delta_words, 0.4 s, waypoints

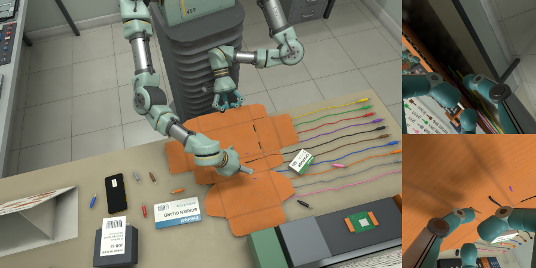R 78 904 358, 45 88 13, 73 -45 52, 10, tips 0 0 147, 17 9 108, -17 9 108. L 58 915 610, 18 64 -75, -15 77 62, 9, tips 0 0 146, 17 -9 108, -16 -10 108. Base. Camera 944, -6 87 49, 100 7 0

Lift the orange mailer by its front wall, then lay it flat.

R left 9 up 18 away 10 tipaway 4 cw 9 tipleft 2 open 1t500499501i500501500m500500500 L right 0t500499500i499500500m500500501 B500500500
